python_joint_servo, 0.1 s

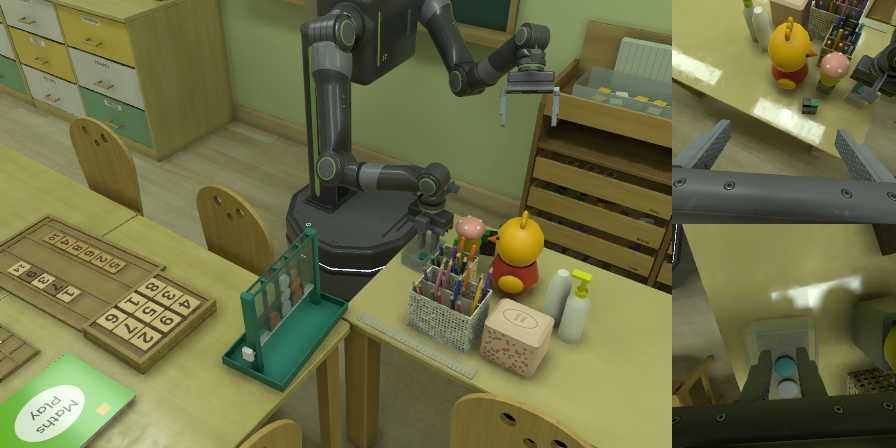R joints 16 26 90 -154 106 -80, 488 -372 550, 0 0 -100, 100 -10 0, 25. L joints 57 -20 81 14 -104 145, 611 -123 842, 29 -51 -81, -92 -37 -10, 110. Torso joints 494. Camera 1056 -1509 1580, -48 63 -60, 81 59 -2
right.servo_j([0.287, 0.450, 1.571, -2.684, 1.845, -1.402])
right.gripper.move(0.025)
left.servo_j([1.001, -0.358, 1.413, 0.237, -1.818, 2.523])
left.gripper.move(0.110)
torso.move(0.494)

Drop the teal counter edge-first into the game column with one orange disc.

right.servo_j([0.280, 0.441, 1.554, -2.696, 1.822, -1.412])
